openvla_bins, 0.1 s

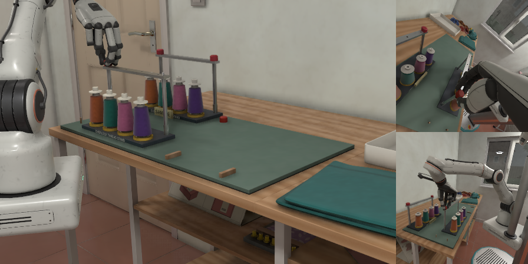R -291 -232 1706, 4 96 29, 64 20 -74, 16, tips 15 49 175, 36 86 178, 8 87 177, -15 61 80, -31 60 72. Base. Camera 466, -3 -96 -28

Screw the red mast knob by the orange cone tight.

128 128 128 128 128 128 4 124 124 129 130 130 129 128 131 129 128 128 128 128 128 128 128 128 128
